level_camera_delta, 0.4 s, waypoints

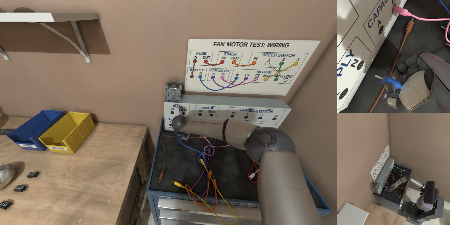R 52 526 489, -44 68 59, 81 59 -8, 2, tips 12 28 90, 15 47 92, 5 38 53, -8 36 47. Base. Head 6 38. Camera 1529, 0 61 79, 100 0 0

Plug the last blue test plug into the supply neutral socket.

R501504514502513499498t501505498i502494496m500500500r500499501 B500500500 E496500
